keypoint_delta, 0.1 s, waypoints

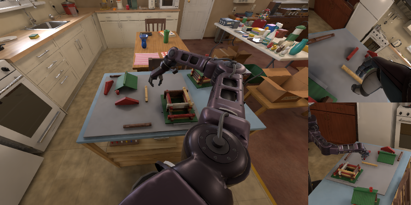R 11 414 507, 0 100 -1, -100 0 -6, 26, tips 12 20 104, 20 59 105, 5 59 105, -8 33 55, -18 32 50. Base. Head -45 49. Camera 1356, 0 76 65, 100 0 0

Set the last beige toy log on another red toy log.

R445534520501502498492500502t500500500i500501500m500499500r500501499l500500499 B500500500 E503501
